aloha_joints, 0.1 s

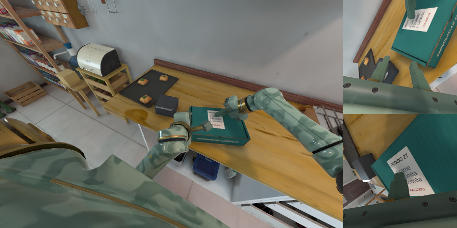R joints 69 18 -71 67 113 -74 -119, 551 3 102, 2 61 -79, -3 -79 -61, 0. L joints 0 -2 -36 139 -1 -104 167, 402 105 163, 83 3 -56, -50 -39 -77, 45. Torso joints 419. Base. Head 28 50. Camera 108 36 552, 57 30 -77, 47 -88 0
[-0.004, -0.031, -0.627, 2.431, -0.009, -1.823, 2.920, 0.41, 1.204, 0.308, -1.247, 1.162, 1.971, -1.296, -2.076, 0.00, 0.419, 0.000, 0.000, 0.000, 0.489, 0.872]

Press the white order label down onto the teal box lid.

[0.003, -0.046, -0.574, 2.514, 0.105, -1.997, 2.972, 0.67, 1.174, 0.312, -1.249, 1.162, 1.956, -1.274, -2.099, 0.00, 0.419, 0.000, 0.000, 0.000, 0.488, 0.872]
